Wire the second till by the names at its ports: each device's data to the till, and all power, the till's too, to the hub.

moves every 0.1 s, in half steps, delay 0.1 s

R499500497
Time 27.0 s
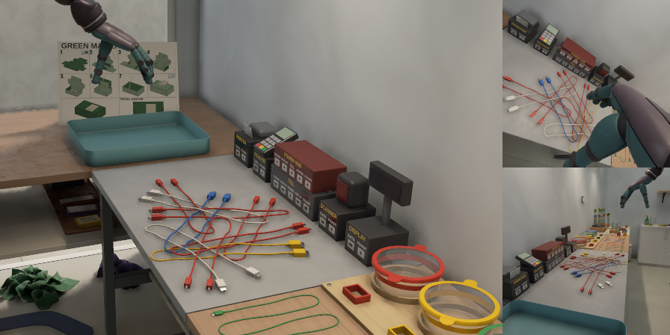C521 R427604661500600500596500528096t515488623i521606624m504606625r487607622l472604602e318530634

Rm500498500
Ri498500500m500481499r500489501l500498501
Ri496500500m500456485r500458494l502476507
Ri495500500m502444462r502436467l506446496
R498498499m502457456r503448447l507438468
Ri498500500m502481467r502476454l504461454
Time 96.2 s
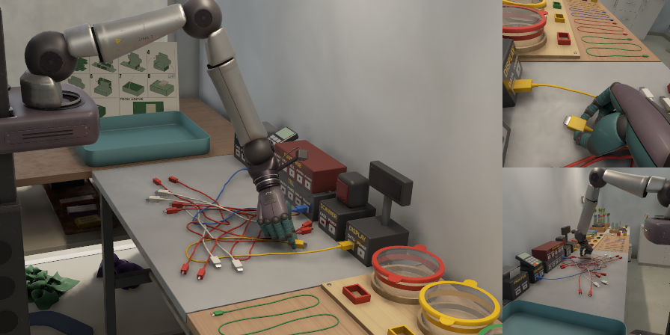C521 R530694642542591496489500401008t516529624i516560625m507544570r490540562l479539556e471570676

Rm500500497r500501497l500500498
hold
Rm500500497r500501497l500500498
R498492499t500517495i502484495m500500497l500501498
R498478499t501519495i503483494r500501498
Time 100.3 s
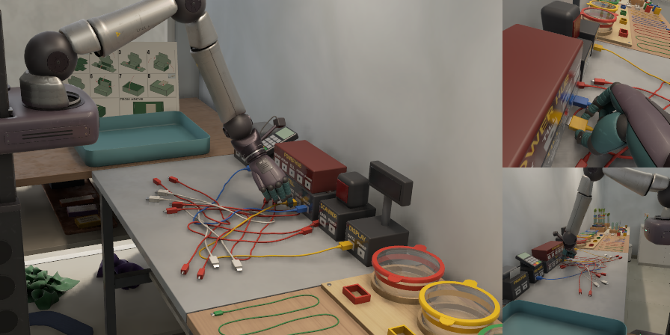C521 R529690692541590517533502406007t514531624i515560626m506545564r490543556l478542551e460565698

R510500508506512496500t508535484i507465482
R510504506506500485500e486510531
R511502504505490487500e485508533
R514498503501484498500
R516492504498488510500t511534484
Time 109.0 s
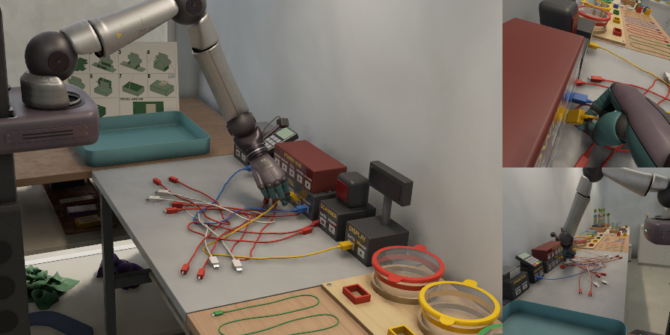C521 R528691692539591512530500405000t508551620i519543622m506545562r490543556l478542551e460566699

R491504490501494498500t508501501
R491504490501494498500i500499500e492504516
R491504490501494498500i500500501
R492504493501492498500
R491504490
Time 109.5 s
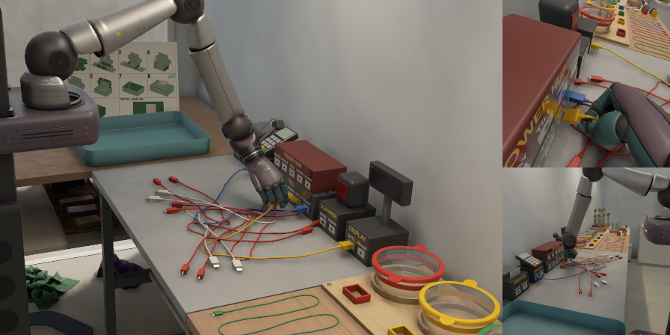C521 R527692691539591514535500406000t508551620i518543622m506545563r490543556l478542551e459566702

R492504493500494500500i500498499
hold
R497500497500498500500
hold
hold
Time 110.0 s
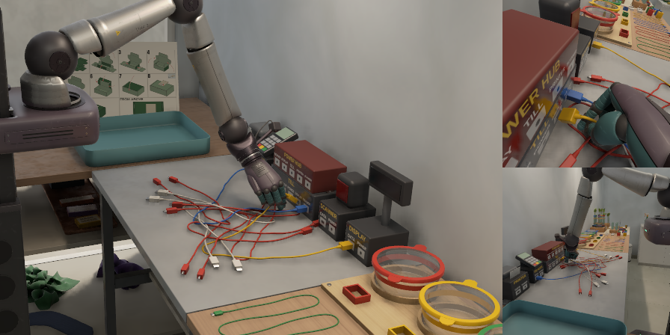C521 R526693690539591516538500408000t508550621i518543622m506545563r490543556l478542551e458566703

hold
R499502497500498500500
R497506497500496500500t508501500i500501500
R498510495500494500500t507497502i499504502m500500501
R498510495t507496502i499505502r500499501l500500501
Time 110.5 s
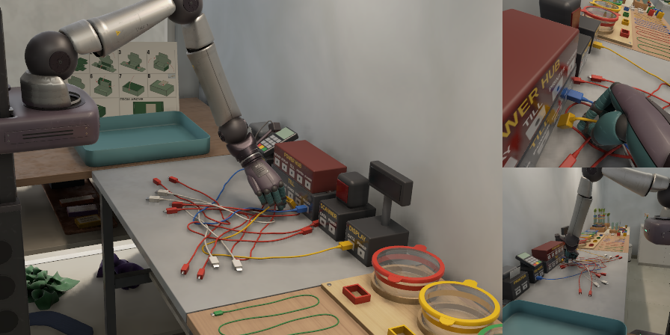C521 R526693690539591516539500408000t508550621i518543622m506545563r490543556l478542551e458567703

R498506495501496498500t507491504i498509503m500500502r500499502
Rt507482504i497518503m500499506r500498506l501498505
Rt507476504i497524503m500499509r500498508l501497505
Rt507476503m500500506l501498506
Rt505481502i498515501m500501504r500499505
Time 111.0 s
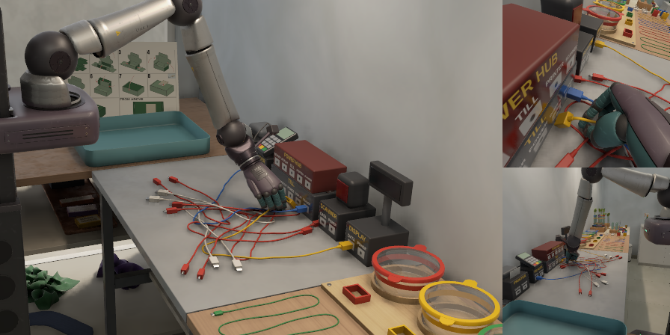C521 R525694689539590517541499409000t510541623i517555624m506544569r490541561l479540555e457568704

Rt502489500m500500502r500500502l500500503
Rt502492500
Rt501494500i500501500
Rm500499501
hold
